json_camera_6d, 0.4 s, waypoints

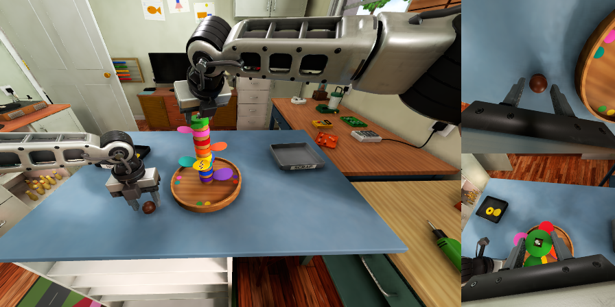R -87 -101 424, -28 28 92, 90 -26 36, 49. L -255 154 468, 0 81 59, 98 -12 18, 52. Base. Head 8 36. Camera 428, 0 -81 -59
{"right": {"position": [-0.087, -0.101, 0.424], "rotation": [-0.339, -0.924, 0.177, 0.897, -0.262, 0.355], "gripper": 0.049}, "left": {"position": [-0.255, 0.154, 0.468], "rotation": [-0.216, -0.572, 0.791, 0.976, -0.124, 0.176], "gripper": 0.052}, "base": [0.000, 0.000, 0.000], "head": [0.140, 0.630]}

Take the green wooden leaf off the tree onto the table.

{"right": {"position": [-0.085, -0.135, 0.396], "rotation": [-0.339, -0.924, 0.176, 0.897, -0.262, 0.355], "gripper": 0.041}, "left": {"position": [-0.242, 0.101, 0.443], "rotation": [-0.075, -0.639, 0.765, 0.997, -0.044, 0.061], "gripper": 0.056}, "base": [0.000, 0.000, 0.000], "head": [0.140, 0.630]}
